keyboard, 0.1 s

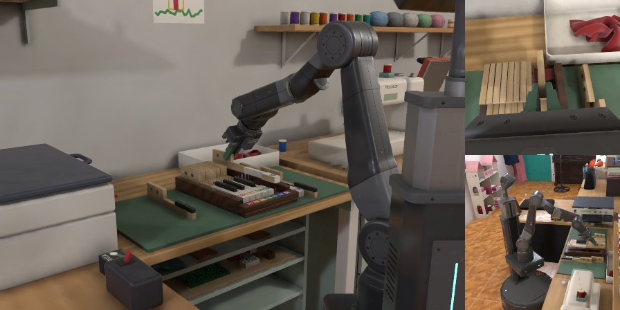R -10 359 1470, -42 77 48, 75 0 66, 12. Base. Camera 469, 0 24 97, 100 0 0

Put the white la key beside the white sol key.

> x11
